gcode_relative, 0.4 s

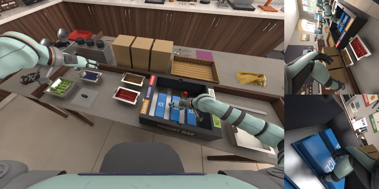R 404 -226 25, 25 -6 -97, 25 97 0, 49, tips 13 7 105, 19 69 106, 3 69 106. L 471 255 309, 56 12 -82, -21 98 0, 66, tips 13 0 104, 20 -78 105, 5 -79 106. Base. Head 0 50. Camera 122 0 608, 56 0 -83, 0 -100 0

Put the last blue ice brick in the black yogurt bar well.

T1 G91 G1 X0.0 Y0.1 Z-2.6 A0.0 B0.0 C0.0 S34.5
T1 M100 (thumb) 0.3 -0.1 -0.9
T1 M100 (index) -1.4 -0.1 -1.0
T1 M100 (middle) 1.0 0.2 -0.9
T2 G91 G1 X0.0 Y0.0 Z0.0 A0.0 B0.0 C0.0 S65.6
